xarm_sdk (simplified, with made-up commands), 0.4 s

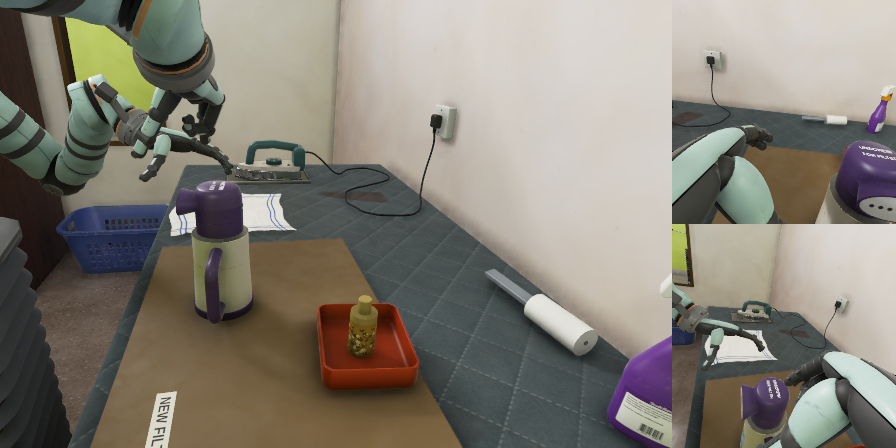R 421 -148 298, -31 42 -85, 79 62 1, 56, tips 13 -9 104, 12 83 106, 6 36 62. L 443 38 203, 19 -75 -64, -97 -24 0, 81, tips 13 29 92, 18 -107 92, 4 -109 93. Base. Camera 404 -642 398, 38 84 -38, 92 -39 5
right.set_servo_cartesian([421.4, -148.1, 297.8, 179.1, -31.5, 128.5])
right.set_gripper_position(594)
right.move_thumb(12.5, -9.0, 103.6)
right.move_index(12.4, 83.4, 105.5)
right.move_middle(5.6, 36.3, 62.1)
left.set_servo_cartesian([443.4, 37.5, 202.7, 179.9, -50.4, -75.8])
left.set_gripper_position(850)
left.move_thumb(12.8, 28.7, 91.6)
left.move_index(18.1, -107.5, 91.8)
left.move_middle(3.6, -108.5, 92.9)
base.move(0.0, 0.0, 0.0)

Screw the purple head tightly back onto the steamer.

right.set_servo_cartesian([416.9, -154.9, 301.4, 180.1, -34.8, 126.7])
right.move_thumb(12.6, -9.8, 103.5)
right.move_index(12.4, 86.9, 104.2)
right.move_middle(5.6, 36.3, 62.2)
left.set_servo_cartesian([443.8, 38.0, 203.9, 180.2, -50.1, -75.9])
left.move_thumb(12.6, 29.0, 91.3)
left.move_index(18.1, -108.3, 91.1)
left.move_middle(3.5, -108.1, 92.5)
